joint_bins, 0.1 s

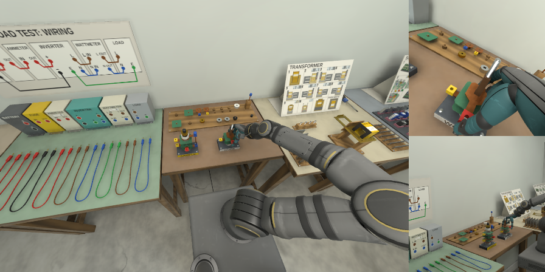R joints -56 -42 -77 138 -18 24 -4, 389 -53 80, 1 39 -92, 100 -3 0, 46, tips 12 -1 105, 12 77 105, 5 38 53. Torso joints 476. Base. Head -10 52. Camera 13 145 614, 61 -11 -79, -17 -99 0

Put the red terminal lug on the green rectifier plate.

128 128 128 128 128 128 128 98 128 128 128 128 128 128 128 128 128 128 128 128 128 128 128
